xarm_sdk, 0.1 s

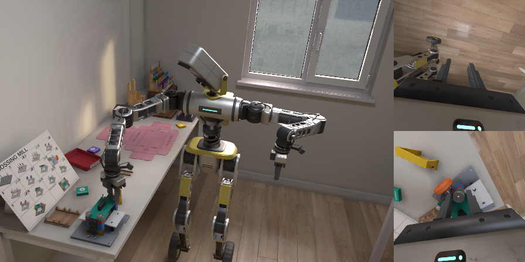R 575 -314 111, 0 0 -100, 39 92 0, 33. L 330 370 229, 0 -2 -100, 100 0 0, 40. Base. Camera 1707 286 1072, -88 -19 -44, -24 97 6
right.set_servo_cartesian([575.1, -314.1, 111.1, -180.0, 0.2, 156.8])
right.set_gripper_position(252)
left.set_servo_cartesian([330.3, 369.6, 229.1, -179.9, 0.9, 90.2])
left.set_gripper_position(312)
base.move(0.0, 0.0, 0.0)

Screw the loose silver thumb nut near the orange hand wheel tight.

right.set_servo_cartesian([575.0, -314.3, 111.3, -179.7, 0.6, 182.3])
left.set_servo_cartesian([330.4, 369.4, 229.1, -179.9, 0.9, 90.1])
base.move(-0.1, 0.0, 0.0)
